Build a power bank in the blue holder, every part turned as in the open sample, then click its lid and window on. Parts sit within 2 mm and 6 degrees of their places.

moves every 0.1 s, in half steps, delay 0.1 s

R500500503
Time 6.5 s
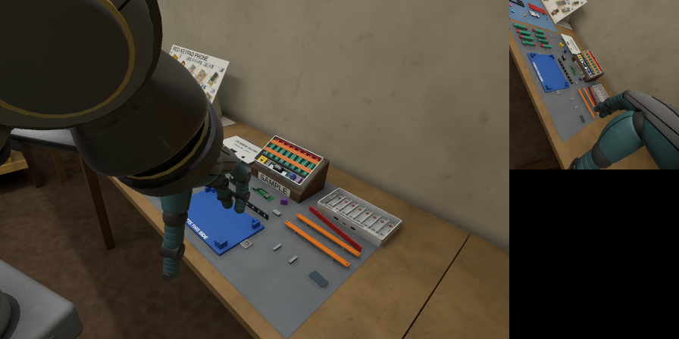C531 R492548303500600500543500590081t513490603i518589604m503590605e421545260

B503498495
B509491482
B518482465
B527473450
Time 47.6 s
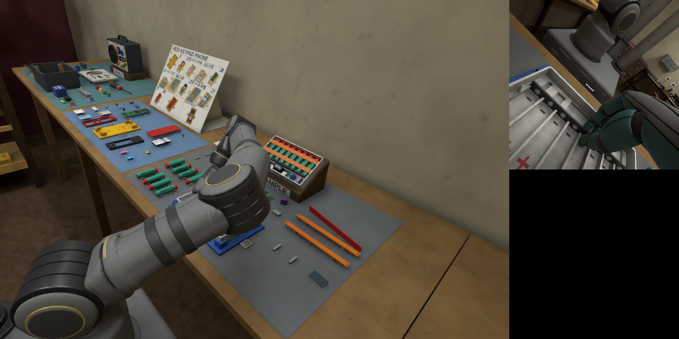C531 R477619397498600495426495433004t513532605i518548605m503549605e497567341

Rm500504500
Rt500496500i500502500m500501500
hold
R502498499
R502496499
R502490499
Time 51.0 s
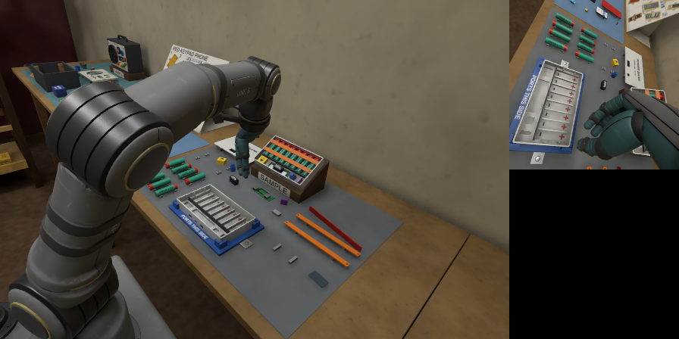C531 R500585393502594467494533594013t513526605i518552605m503552605e466531316

R535470492526584497500
R533474490528582492500
R532478489528580490500
R529480488528578484500
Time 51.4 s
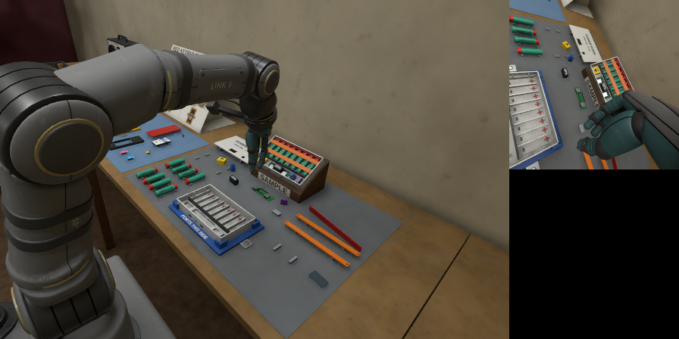C531 R505581392493598482537519591013t513526605i518552605m503552605e455528314

R525482489527566482500
R518488493520552483500
R512494498512532490500
R506498500506516495500
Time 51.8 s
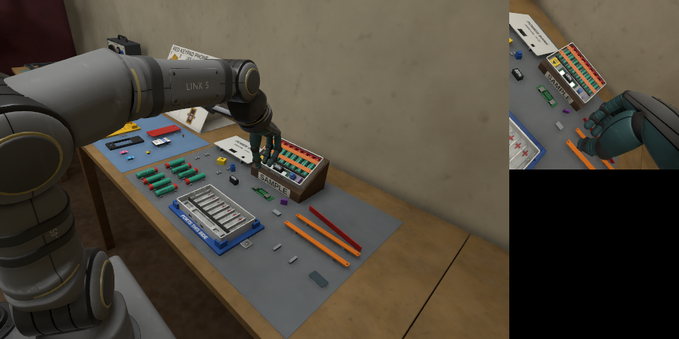C531 R509578391499600499571501570013t513526605i518552605m503552605e449528306

hold
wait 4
R503502500
hold
hold
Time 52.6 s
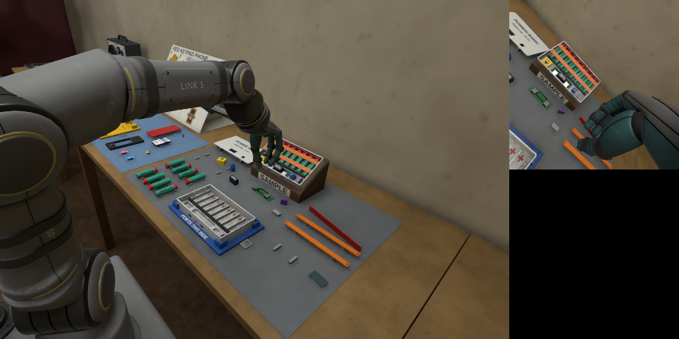C531 R509578391500600500573500568013t513526605i518552605m503552605e449528306

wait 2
R502498499
R502496499
R500490497502500499500e492498499
R499488496e481496503
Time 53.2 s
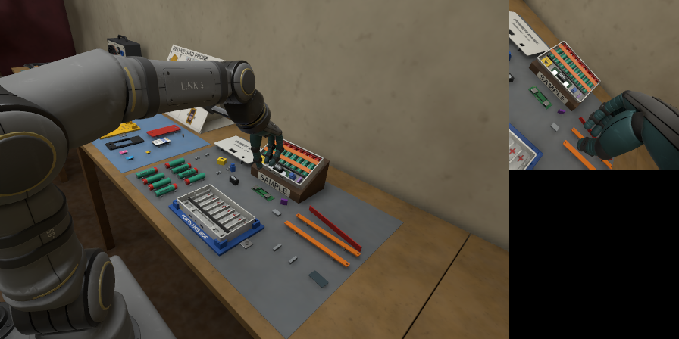C531 R509578391500600500573500568013t513526605i518552605m503552605e449528306

R499486496500500497500e472496508
R497488497500500497500e468496514
R499490498e466496518
Re468496521
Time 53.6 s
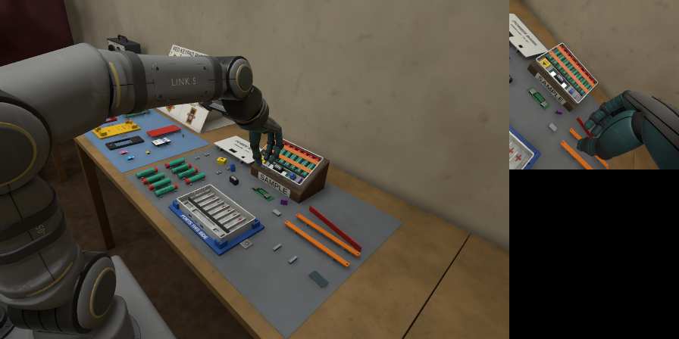C531 R509576390502600501573498568013t513526605i518552605m503552605e445527307

R501502502e472496526
R503506503e478496527
R504510505498500501500e482498525
R505512503e487498524
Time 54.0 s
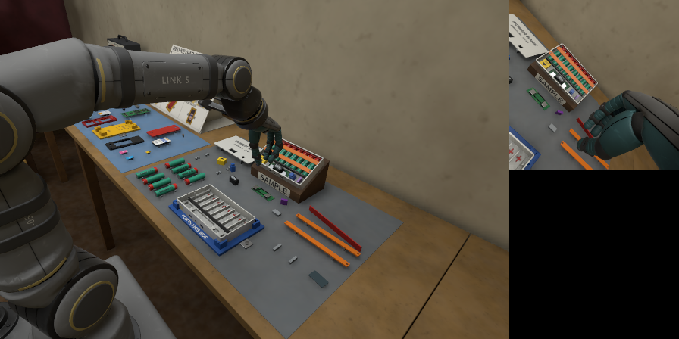C531 R509576390502600501573498568013t513526605i518552605m503552605e440527311

R505512503498500504500e492500522
R506510500e496498517
R504508502e498500510
hold
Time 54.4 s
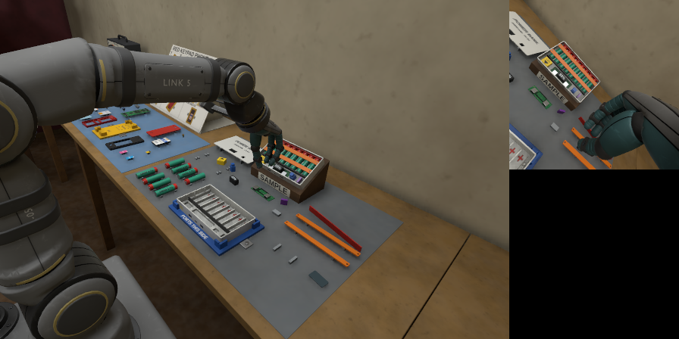C531 R510578391500600500573500568013t513526605i518552605m503552605e438526315

hold
hold
R516512497t500499499i500501500m500501500
R533528493500502503500
R562544490497506505500
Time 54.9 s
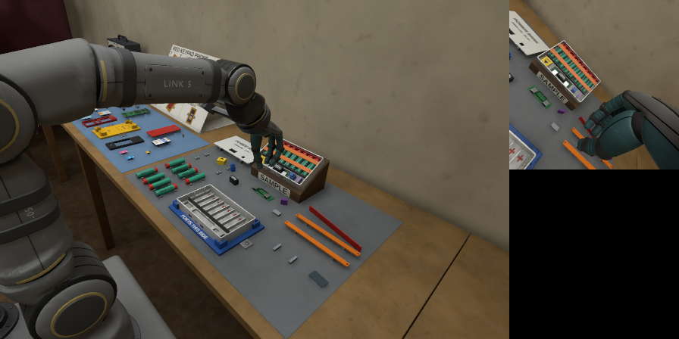C531 R510579391500600500573500568013t513526605i518552605m503552605e438526316

R586554485495508507500
R605558482494510508500
R614560480494510508500
R618560479495510507500
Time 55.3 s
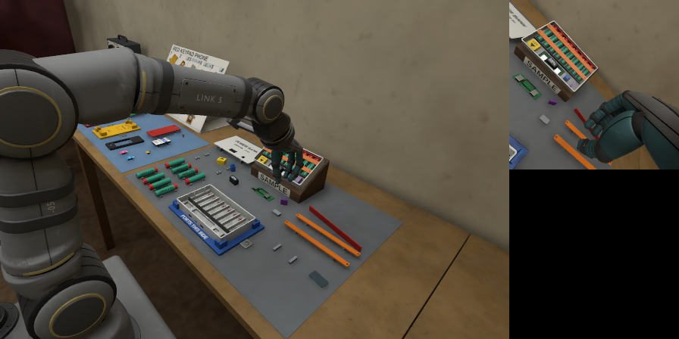C531 R525589388495600497576505565015t513526604i518553605m503553605e450527325

R618562479494510505500
R618562479494510505500
R618562479494510508500
R617562480495510507500
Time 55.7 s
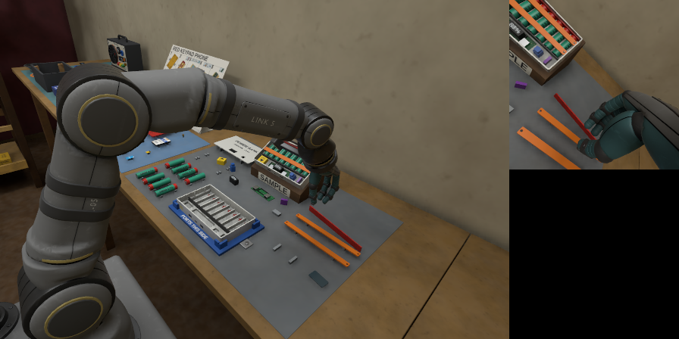C531 R546600385491599493579511560015t513525604i518553605m503553605e466534335

R608562482495510507500
R586558485497508505500
R563548488498506504500
R536530493
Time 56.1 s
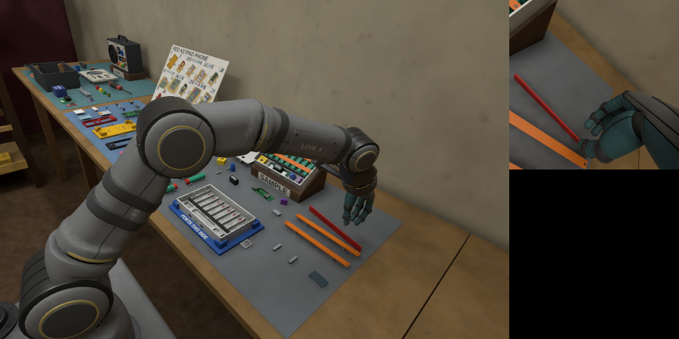C531 R564611381485598491582517555015t513525604i518553605m503553605e481545340

R516514497
hold
hold
hold
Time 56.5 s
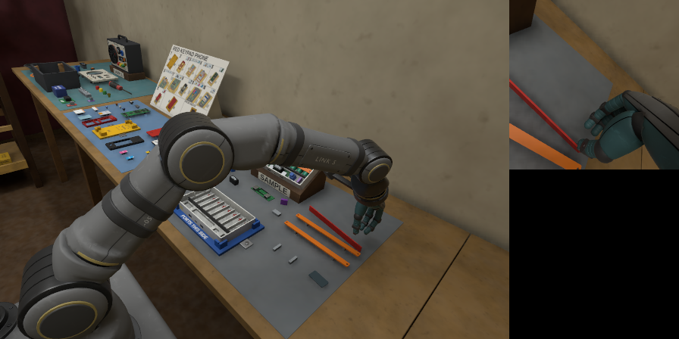C531 R567613381485598491582518554015t513525604i518553605m503553605e483547340

hold
hold
R501498502
hold
R500498500
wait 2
R500498500
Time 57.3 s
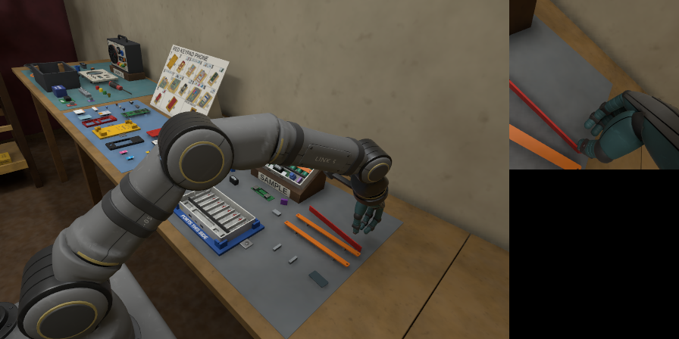C531 R567613381485598491582517554015t513525604i518553605m503553605e483547340

hold
R498506501502500496500t500501500i500498500m500499500
R496516498505500490500t501507498i499495498m500498499
R492526496505500488500t500502500i500498500m500499500
R493530495507500489500t500499500i500501500
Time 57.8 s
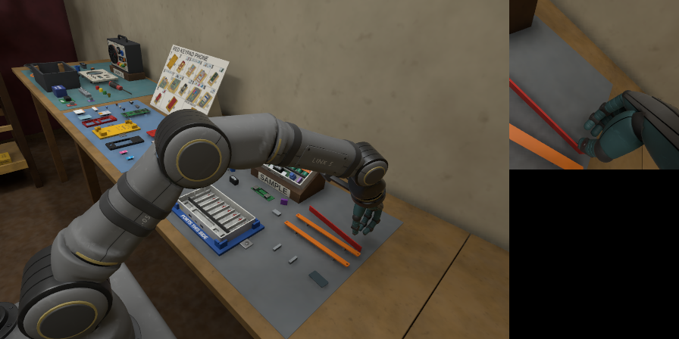C531 R566615381489599493583513554009t513529603i517550604m503552605e481545339

R495530497505500493500
R497526497t500498501
R497522497
R499516498
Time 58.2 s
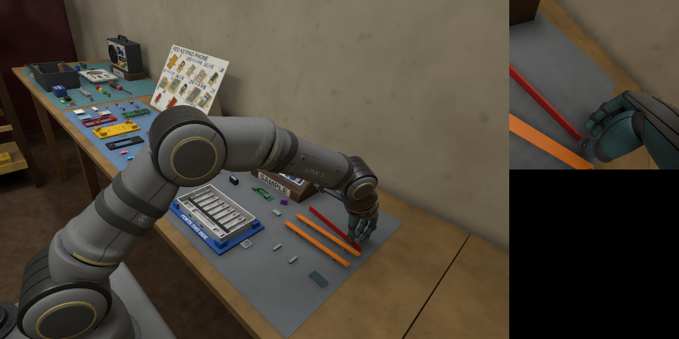C531 R566620380492600495583509555013t513526604i518552605m503552605e481544338

R500510500
hold
hold
hold
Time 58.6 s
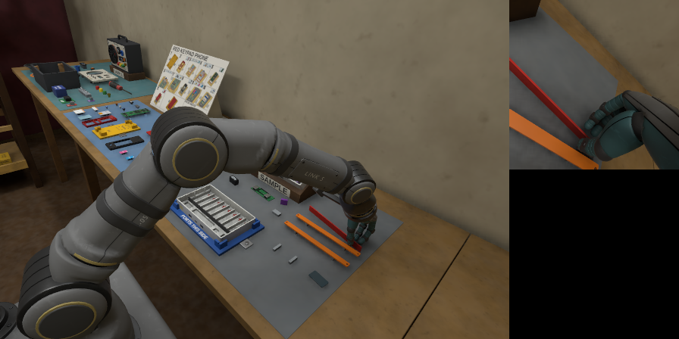C531 R566622380492600495583509555013t513526605i518552605m503552605e481545338

Rt500503500i500498500m500497500
Rt500505500i500496500m500495500
Rt500505500i500496500
Rt500505500i500495500m500495500
Rt500505500i500495500m500495500
Rt500505500i500495500m500495500
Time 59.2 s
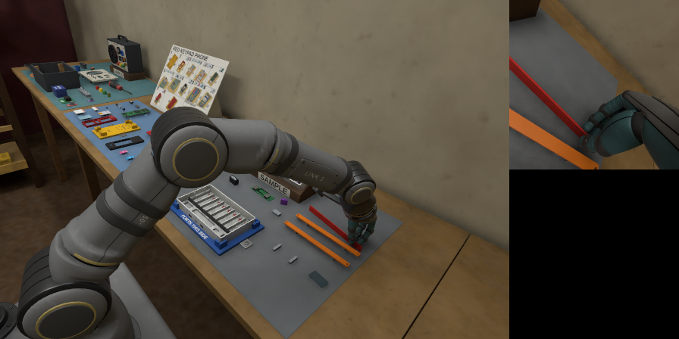C531 R566622380492600495583509555004t513531605i518548605m503547605e481545339

Rt500501500i500496500m500499500
Rt500506498i500498499m500498499
Rt501511496i499496498m500497498
hold
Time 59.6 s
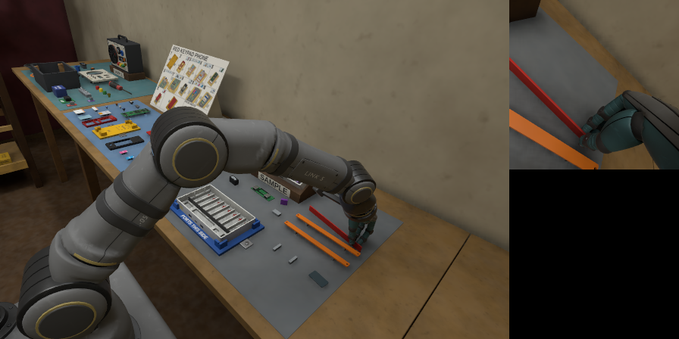C531 R566622380492600495583509555001t513531605i518545606m503545606e481545338

Ri499494498m500495498
R500496497
R500488497
R500468500500498500500
